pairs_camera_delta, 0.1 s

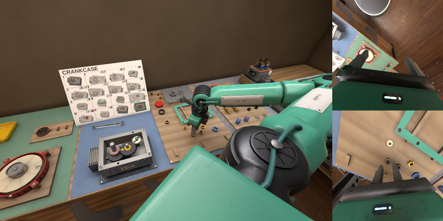R 143 97 711, 0 74 68, 54 -57 62, 26. L -518 158 79, 0 74 67, -66 51 -56, 110. Base. Head -49 42. Camera 599, 0 -74 -67

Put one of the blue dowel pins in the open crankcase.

R: position x=-2 y=+4 z=+5 | L: position x=+0 y=+0 z=+0 rotation rx=+0.1 ry=+0.0 rz=+0.0 | base forward=+0 left=+0 turn_left=+0.0 | head pan=+0.2 tilt=+0.0
